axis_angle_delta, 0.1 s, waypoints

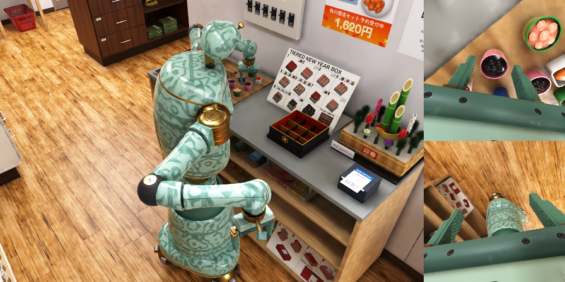R 165 -547 159, 1 0 -100, -94 -34 -1, 110. L 321 548 59, -1 -1 -100, -98 18 1, 62. Base. Camera 26 -1187 1112, 3 76 -65, 100 -7 -4

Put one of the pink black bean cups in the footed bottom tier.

right position: 0.1 0.0 0.0
left position: 0.0 0.0 -1.2; rotation: 0.16 -0.90 -0.41 0.7
base: 0.0 0.0 0.0
